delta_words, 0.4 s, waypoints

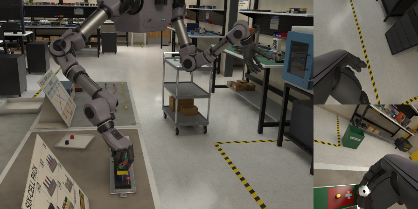R -116 566 1123, 0 100 1, 87 1 -49, 20, tips 15 29 124, 22 64 125, 5 64 125, -12 41 57, -27 38 53. L 564 283 1737, 65 58 -49, 3 -66 -75, 96, tips 15 12 123, 26 -105 124, 5 -106 125, -16 -106 122, -40 -102 103. Base. Camera 672, 1 29 96, 100 -2 0

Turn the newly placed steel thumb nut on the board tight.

R right 1 near 1 tipnear 1 cw 32 close 15t502516495i499491497m500491497r500500499l500501499 L right 0t500500500 B500500500
